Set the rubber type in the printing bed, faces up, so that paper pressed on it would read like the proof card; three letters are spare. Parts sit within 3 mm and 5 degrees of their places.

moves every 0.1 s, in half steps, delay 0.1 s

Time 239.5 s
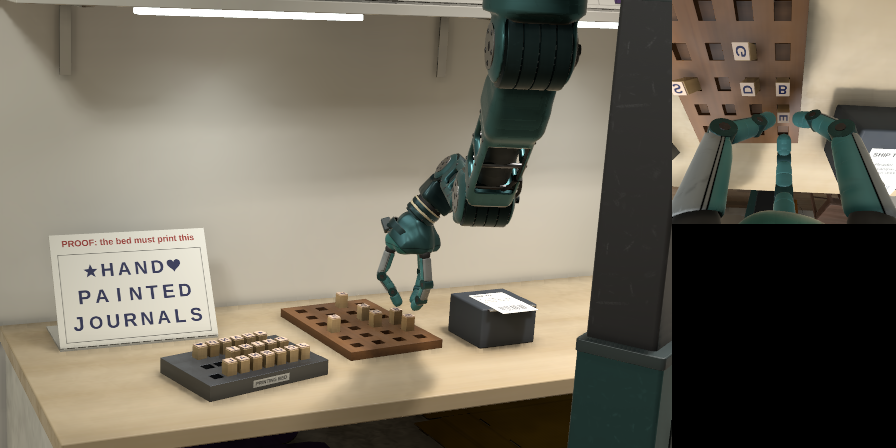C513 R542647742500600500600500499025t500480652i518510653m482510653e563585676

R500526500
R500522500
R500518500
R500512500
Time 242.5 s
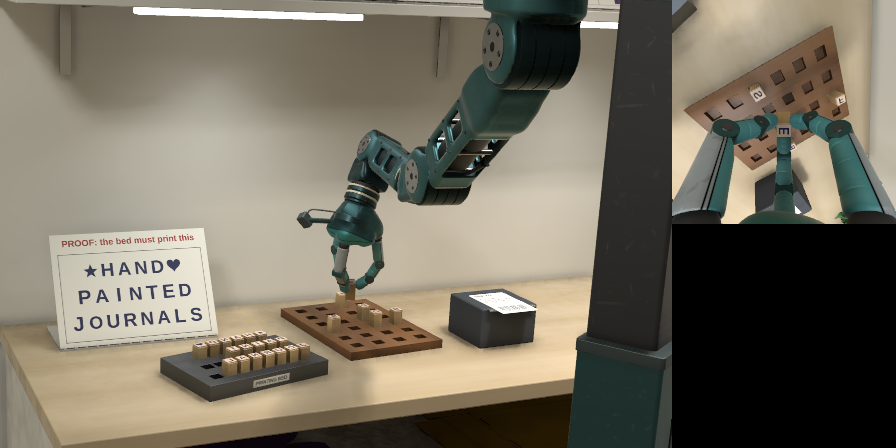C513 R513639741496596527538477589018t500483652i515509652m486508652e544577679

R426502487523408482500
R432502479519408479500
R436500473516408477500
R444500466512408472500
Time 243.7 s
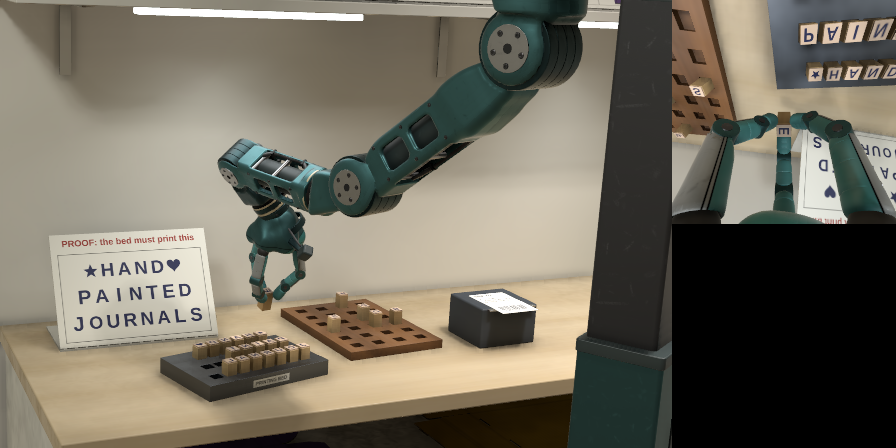C513 R479639717489597521401491489018t500483652i515509652m486508652e516580658

R478494399479412463500i494495496m506496497
R474498404477412470500i494495496m506496497
R469500412477410477500t500506498i494495497m506496497
R464502426478408482500i494495497m506496497
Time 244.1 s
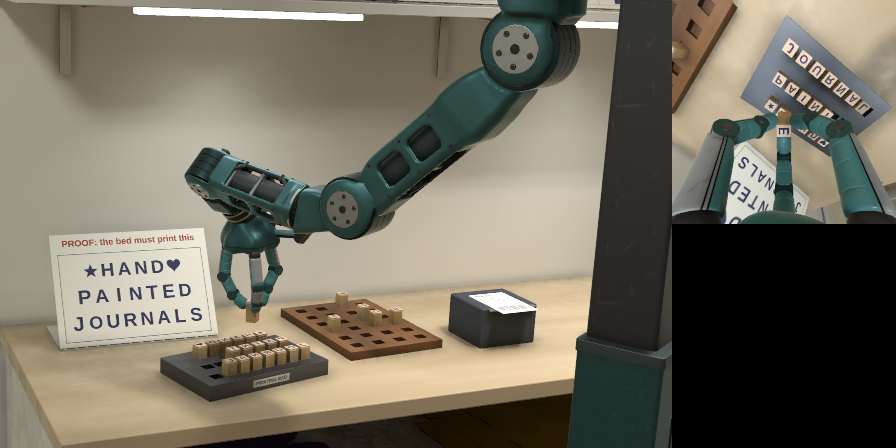C513 R474637696508600506428510431018t500483652i515508652m486508652e514585645

R459506440481410489500i494495497m506496497
R460508455485420494500i494495497m506496497
R467510467488436496500i494495497m506496497
R477514481491458499500t500505497i494495497m506496497
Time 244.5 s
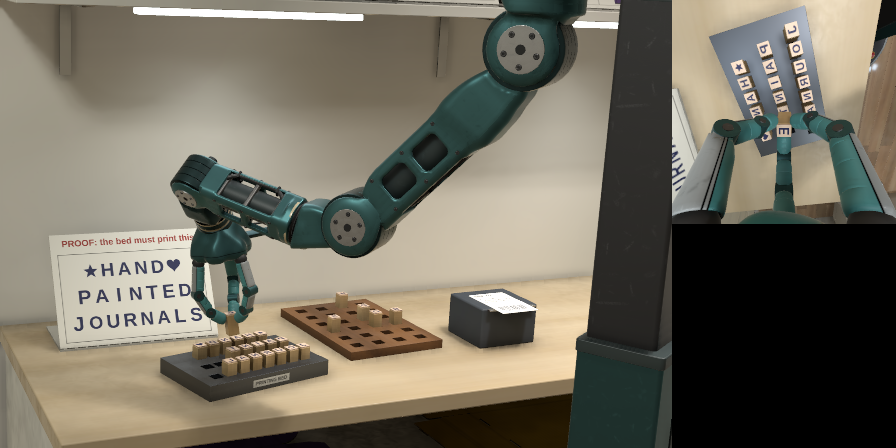C513 R465638680518598501494502400018t500483652i515509652m486508652e514589637

R490518490496480499500i494495497m506496497
R498516496497494500500i494494497m506496497
R498510499499498502500i494494497m506496497
Ri494494497m506496497
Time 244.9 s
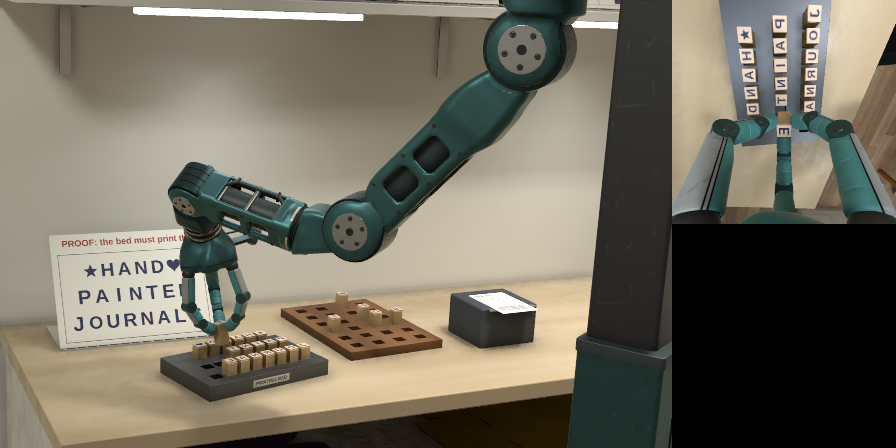C513 R462641677519598500514498401018t500483651i515509652m486508652e515590636

R500502500i494495497m506496497
Ri494494497m506496497
Ri494494497m506496497
Ri494494497m506496497
Ri494494497m506496497
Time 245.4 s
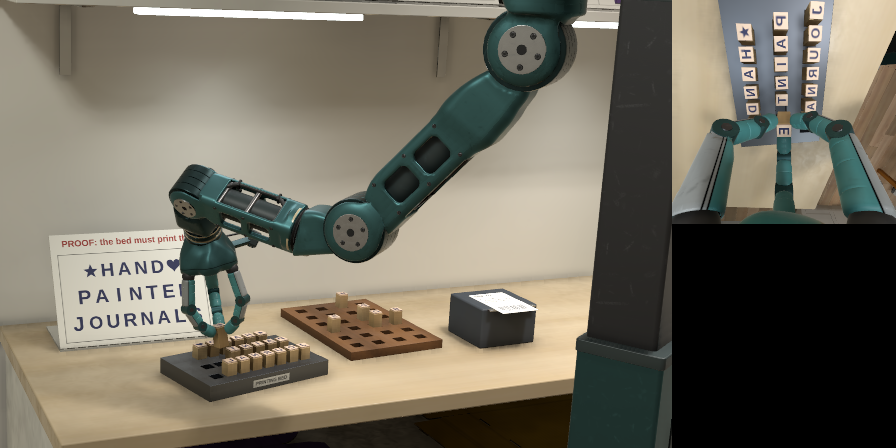C513 R462642677519598500514497401018t500483651i515509652m486508652e515590636

Ri494494497m506496497
Ri494494497m506496497
R502500501i494494496m506496497
R502506501i494494496m506496497
R502514501500500497500i494494496m506496497
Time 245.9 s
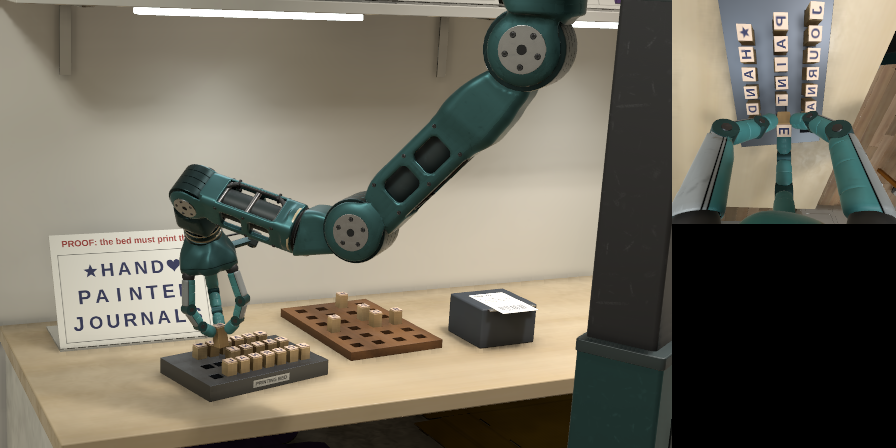C513 R462642677519598500514497401018t500483651i515509652m486508652e515590636

R502522501i494494497m506496497
R502524501i494494497m506496497
R503524500i494494497m506496497
R500518500i494494497
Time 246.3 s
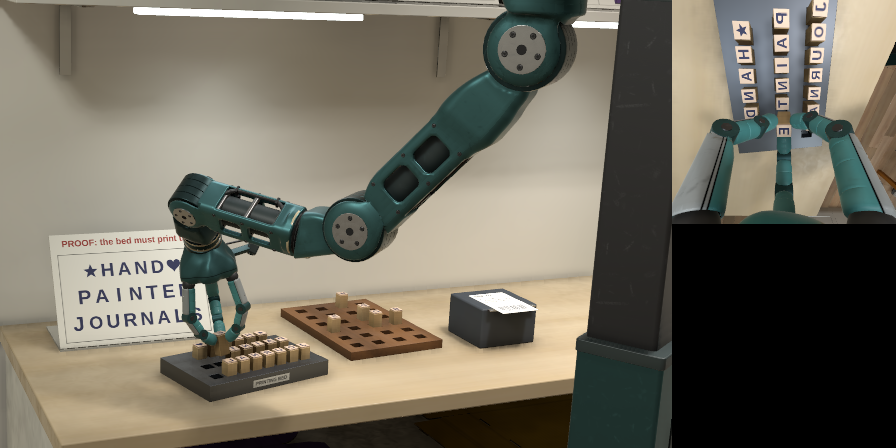C513 R462646678520598500514497401018t500483651i515509652m486508652e515590636

R497512500i494494497
R494506501i494494497
R494504501i494494497
R496504499i494494497
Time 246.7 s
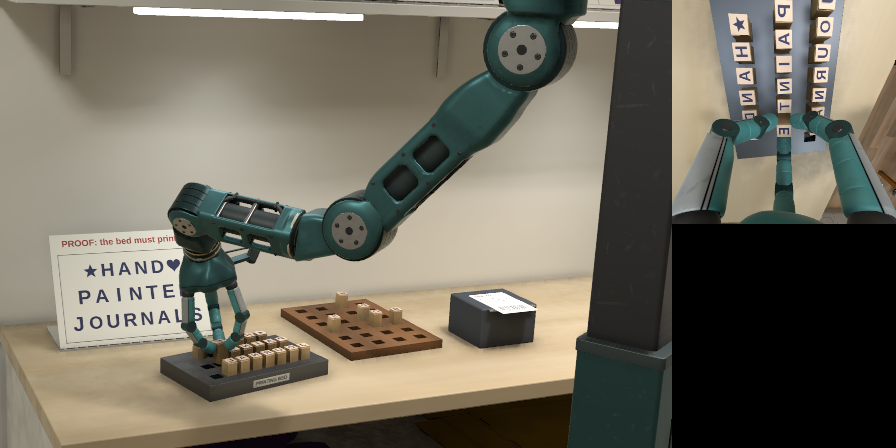C513 R462649678520598500514497401018t500483651i515509652m486508652e514589636

R500506500499500504500i494494496m505496497
R503506500500500507500i494494496m505496497
R503504500501500506500i494494496m505496497
Ri494494497m506496498
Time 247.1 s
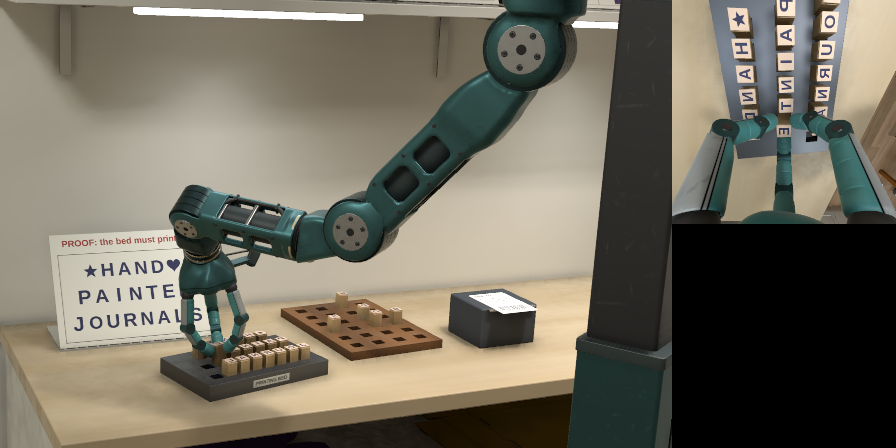C513 R462650678518598500514497401018t500483651i515508652m485508652e516590636

Ri494494497m506496498
Ri494494497
R502500501i494494497m506496497
R504504501501500508500i494494497m506496497
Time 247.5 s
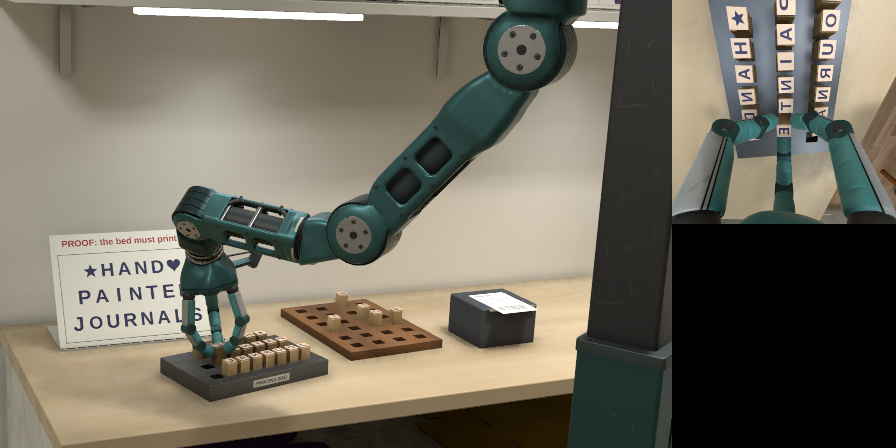C513 R462650678516599500515498401018t500483651i515509652m485508652e516591636

R508508499503500517500i494494497m506496497
R510512500502500518500i494494497m506496497
R507512500500500517500t500504499i495495498m504497498
R504508501500500510500t500501499i498498499m501499499
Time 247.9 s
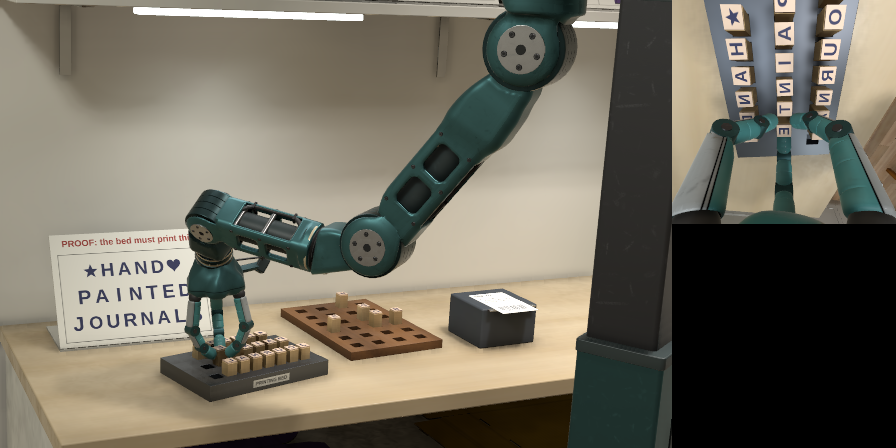C513 R463652677507600501515500401018t500483651i515509652m485508652e522595634

Rt500499500i501500500m499500500
R500502500t500499500i501501500m499501500
Rt500498500i502501500m498501500
Rt500498500i502501500m498501500
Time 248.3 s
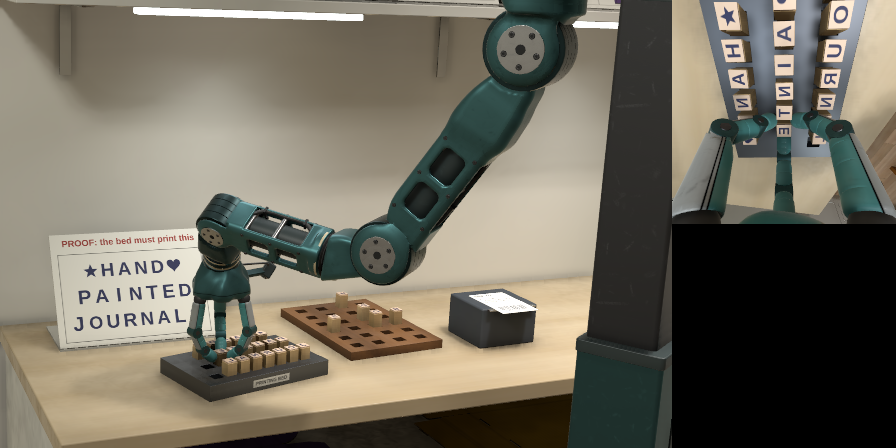C513 R463653678503600502515501401020t500481652i516509653m484509652e525597633

Rt500498500
Ri502501500m497501500
Rt500499501i502501500
Rt500499501
Rt500499501
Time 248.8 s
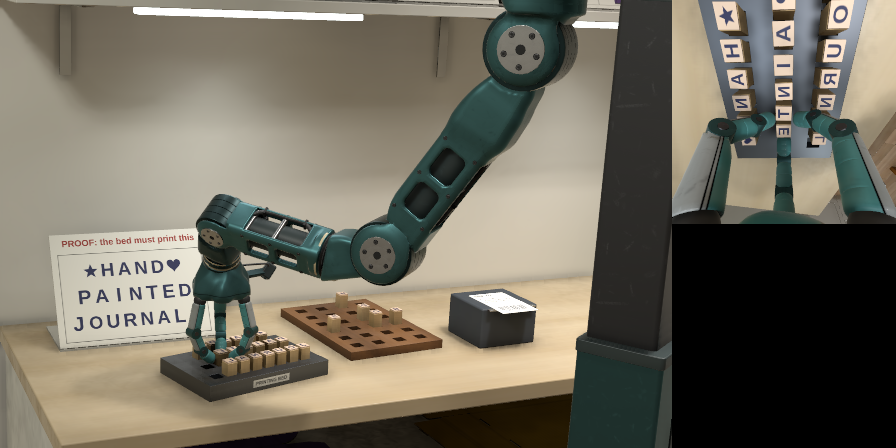C513 R463653677503600502515501401026t500479652i518511653m481511652e525597633

Rt500499500
hold
R500498500
R500492500
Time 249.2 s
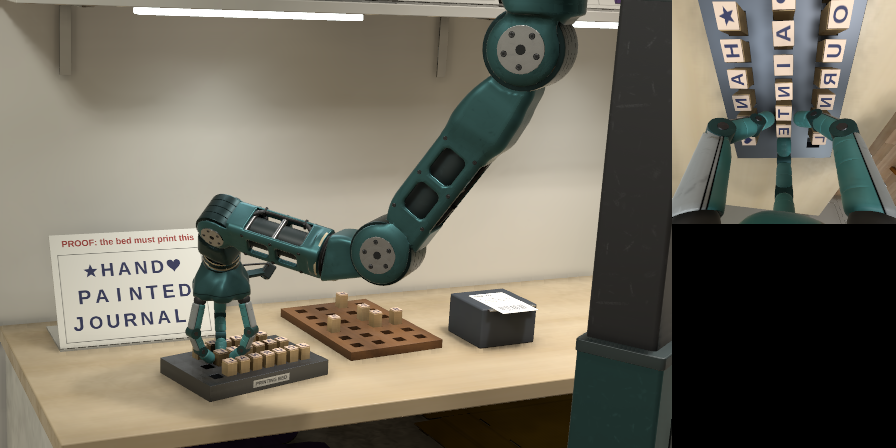C513 R463653677503600502515501401028t500478652i519511653m481511652e525597633

R500484500
R500472500
R500462503500506500500
R511464512502530501500
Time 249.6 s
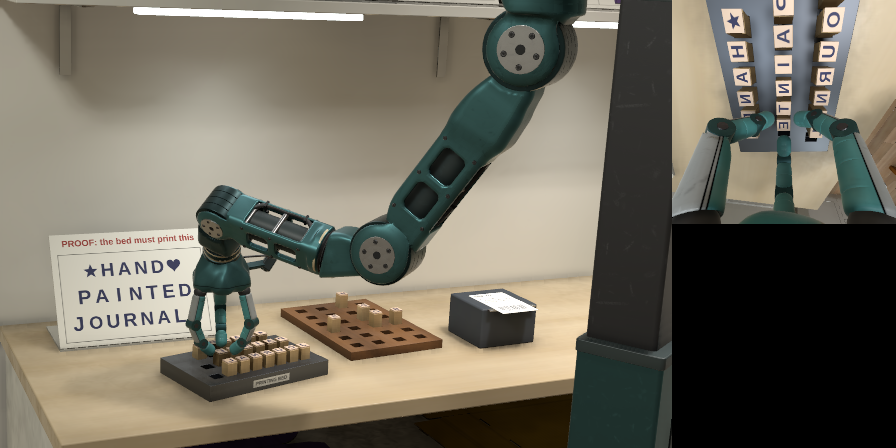C513 R463649677503600501514501401028t500478652i519511653m481511652e525597633

R522474525502558501500
R528482534500580503500
R530488541502592504500i499500500
R526492550504596508500t500504499i495497498m505497498
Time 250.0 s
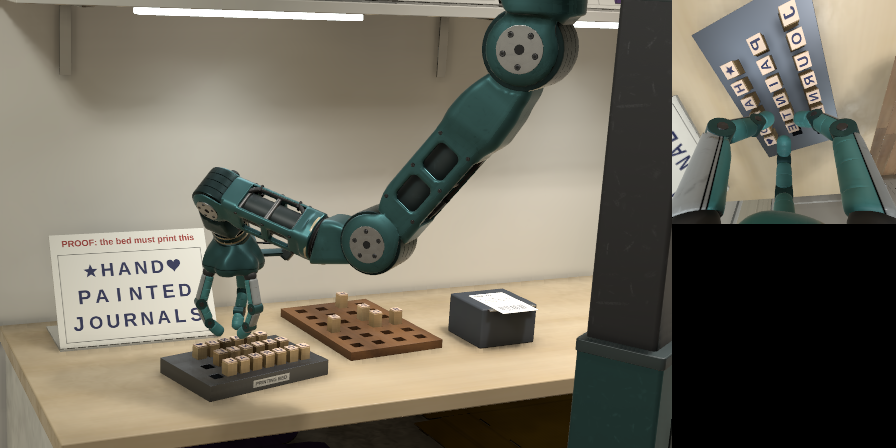C513 R467644682502600501477502403028t500478652i519511653m481511652e521594636

R521494561506596512500t500502500i499499500m501499500
R513496572506596519500t500503499i496498498m504498498
R504500578507594525500t500499501i501501501m499501501
R503502580505592528500
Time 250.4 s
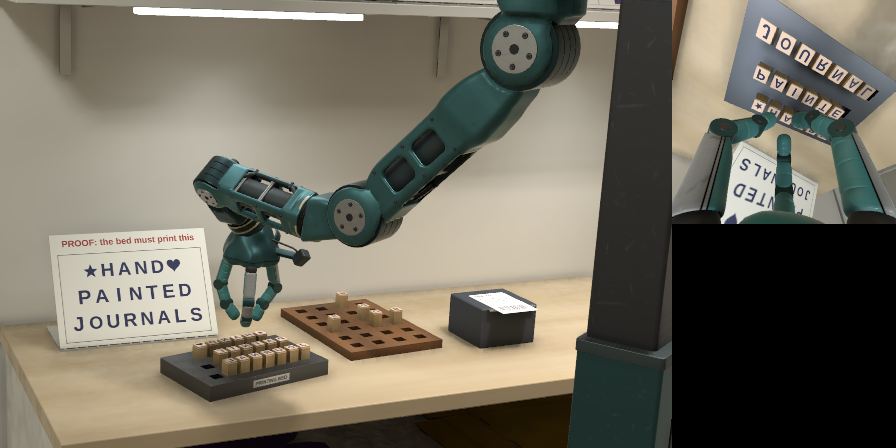C513 R471643697492599507414497449022t500480652i516509651m483510651e517587646

R505502577504592529500
R511502568501592530500
R516502560497594529500
R524502553493596527500
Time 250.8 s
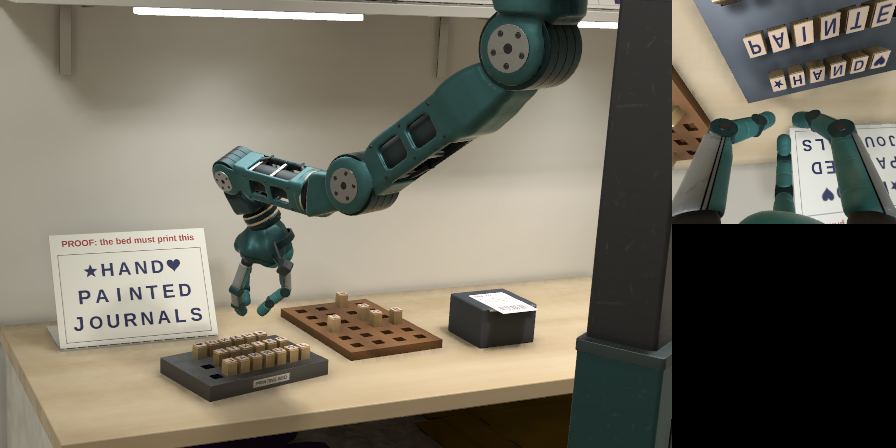C513 R472643712480596519404477514025t500479653i517510653m482510652e516578659

R531502546491594523500
R536500540489594519500
R541498536486594517500
R544496531482596515500
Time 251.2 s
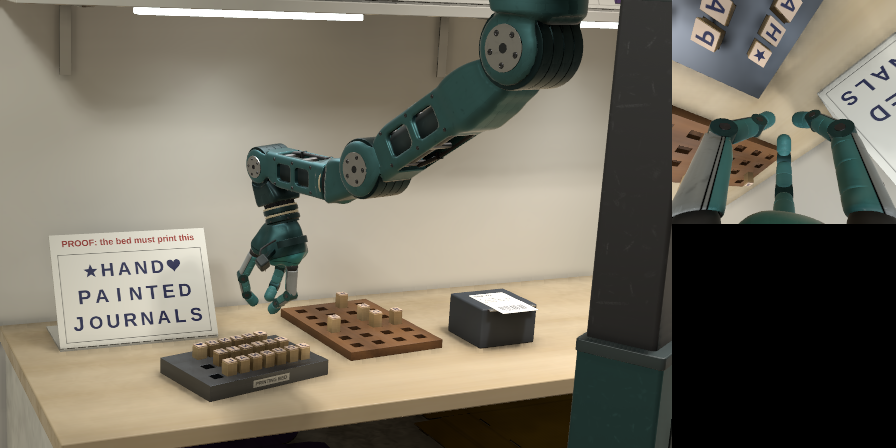C513 R478644721480595526433468567025t500479653i517510653m482510652e520574668

R549496524481596513500
R553494518479594512500
R560494512476594510500
R563492507473594508500
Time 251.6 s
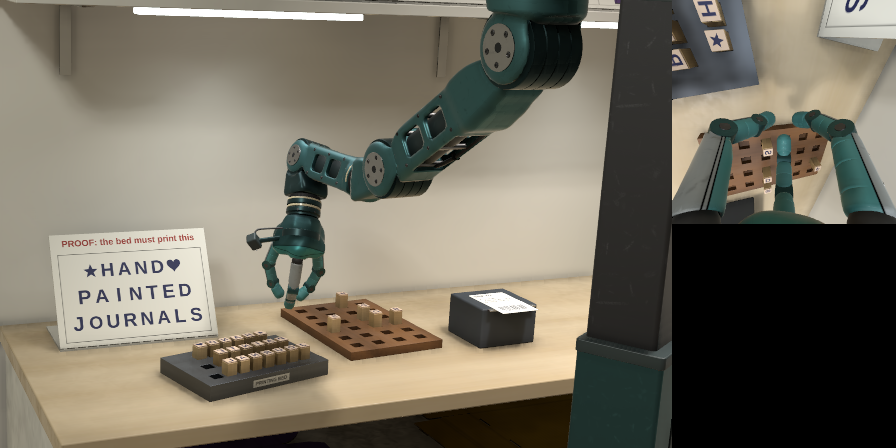C513 R490643727490597523506478597025t500479653i518510653m482510652e529575674

R565492501472594505500
R566494500474594502500
R567496503478596500500
R561498511483596500500
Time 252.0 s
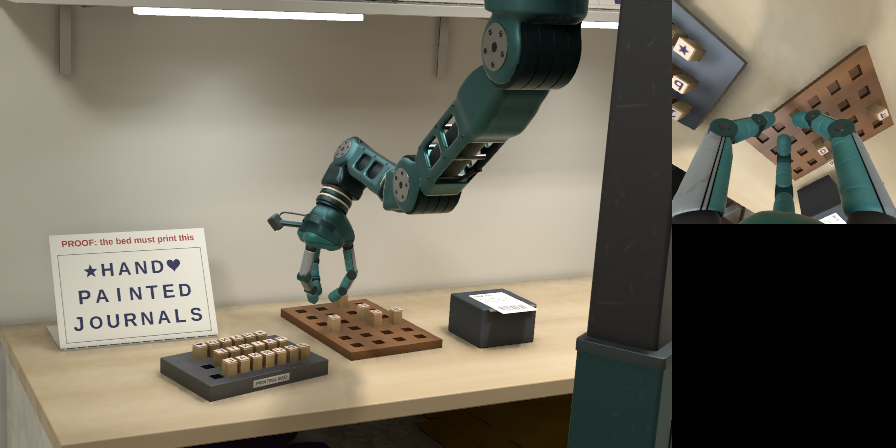C513 R504641727498600508568496573025t500479653i518510653m482510652e541581675

R553500518488598499500
R546502525493598500500
R541502531497598500500
R539502535500598500500
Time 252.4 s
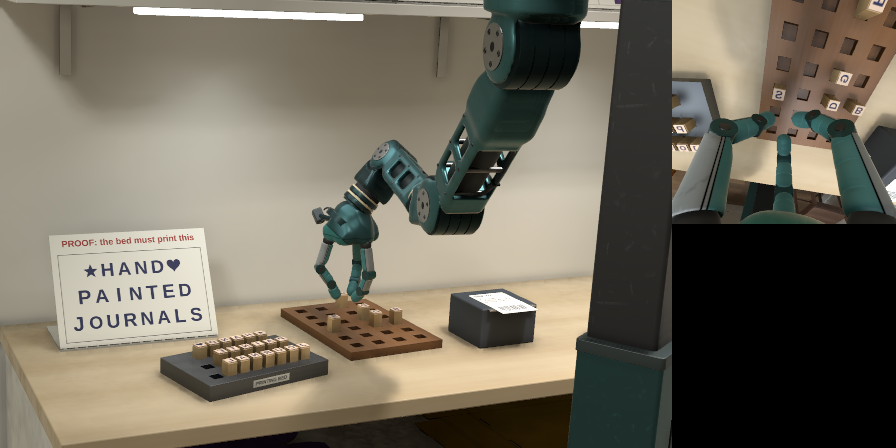C513 R515641731500600500600500510025t500479653i518510653m482510652e550588670

R538504536501598498500
R535506537501598498500
R535506537503594500500
R532508532503582500500
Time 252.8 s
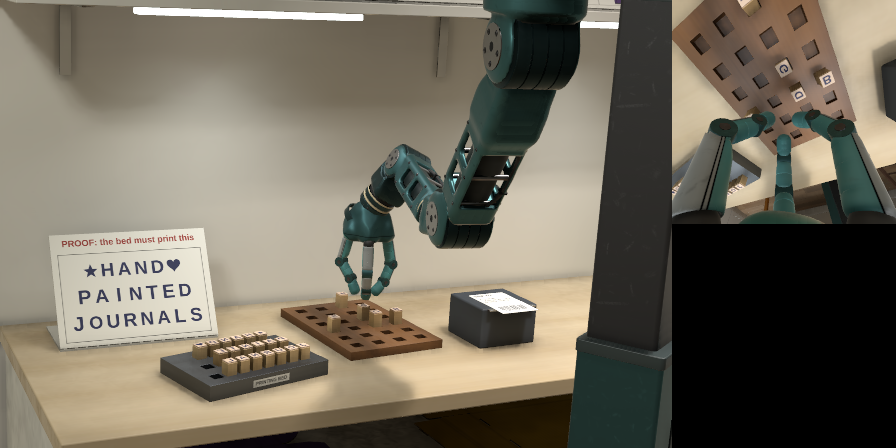C513 R523642739500600499581499441025t500479653i518510653m482510652e553592666

R524510524501566498500
R516514516501542498500
R509516509501522498500
R503516502
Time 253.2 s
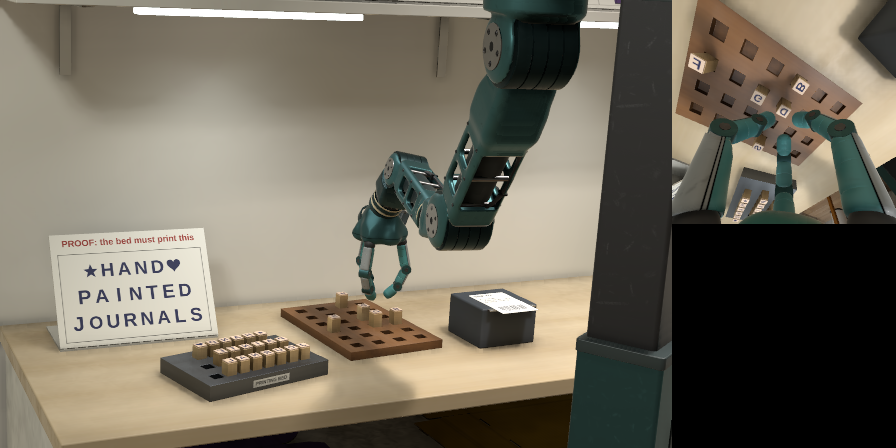C513 R528644744500600500550500413025t500479653i518510653m482510652e553592665

R500512500500502500500
hold
hold
hold
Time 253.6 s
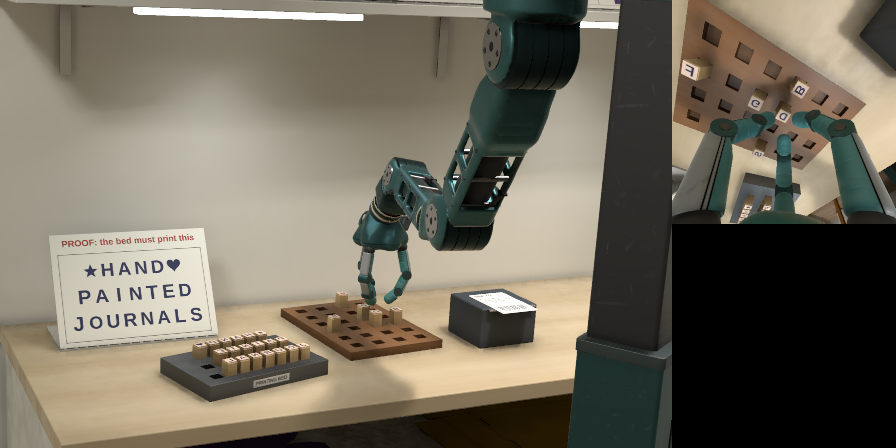C513 R528646744500600500548500412025t500479653i518510653m482510652e553592665

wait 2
R498510499
R500520497
R500526497
R500526500
